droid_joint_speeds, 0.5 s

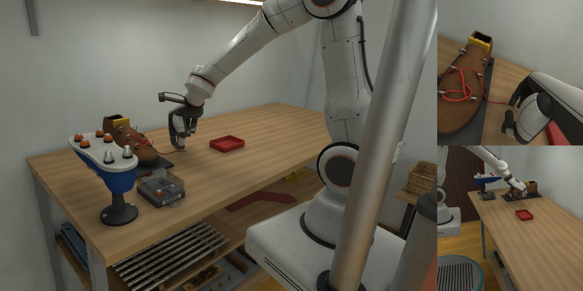R joints -16 10 119 -46 23 60, 629 138 35, 2 10 -99, 97 -23 0, 3, tips 24 49 155, 25 85 157, 9 62 105, -14 57 94, -30 55 85. Torso joints 390. Base. Camera -253 597 445, 75 -55 -37, -58 -82 4

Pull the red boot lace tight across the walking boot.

[0.02, 0.08, -0.06, 0.09, -0.07, -0.23, 0.98, 0.000, 0.000, 0.000, 0.001, -0.002, 0.000, 0.000, 0.000, 0.000, 0.000, 0.000, 0.000, 0.000, 0.000, 0.000, 0.000, 0.000, 0.000, 0.000]
